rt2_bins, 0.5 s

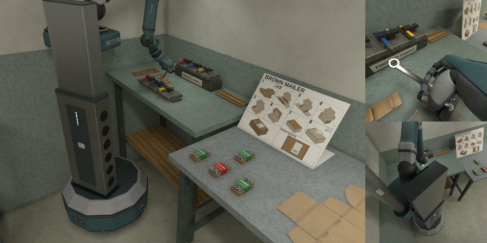R 316 -294 947, 45 16 -88, -5 -98 -21, 2, tips 18 34 107, 19 56 108, 6 45 63. Base. Camera -1118 -1054 1536, 79 36 -50, 43 -90 4

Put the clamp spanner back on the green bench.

0 128 105 129 118 148 154 255 128 128 128 128 128 128 128 128 128 128 128 128
